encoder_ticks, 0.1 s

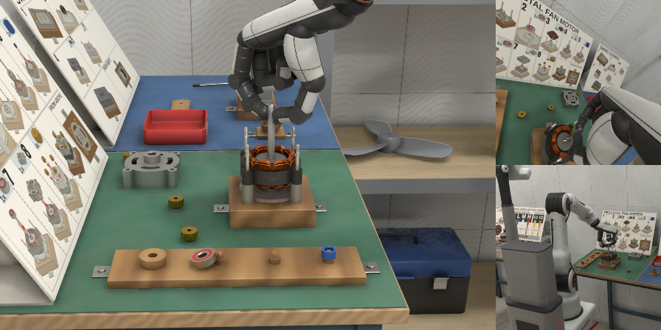R joints -9 0 115 -60 55 65, 608 -17 131, 5 -5 -100, 72 -69 7, 0, tips 25 53 155, 27 78 157, 9 64 89, -15 61 79, -31 60 72. Torso joints 397. Camera 729 882 450, -9 -92 -39, -100 10 0
1940,2050,3353,1367,2678,2782,0,25,53,155,27,78,157,9,64,89,-15,61,79,-31,60,72,397

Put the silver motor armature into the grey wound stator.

1939,2049,3353,1367,2679,2783,0,25,56,154,27,75,156,9,64,89,-14,60,80,-30,59,73,398
